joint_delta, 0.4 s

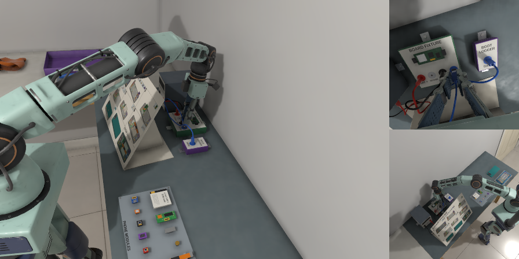R joints -34 71 26 44 -19 77 -140, 476 464 80, -17 -3 -98, 20 -98 -1, 15. Torso joints 439. Base. Camera 331 -427 702, 16 78 -60, 99 -14 8

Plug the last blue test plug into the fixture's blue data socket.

R499509499499498492499485 B500500500
